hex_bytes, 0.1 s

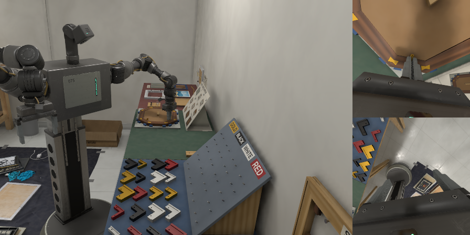R -487 471 951, 0 100 0, -67 0 -74, 110. L -18 791 1972, 0 100 0, 68 0 74, 3. Base. Camera 1643, 2 37 93, 100 -5 0

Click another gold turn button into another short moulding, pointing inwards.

8008008008008008000008007FB82F800800800FFF800800800
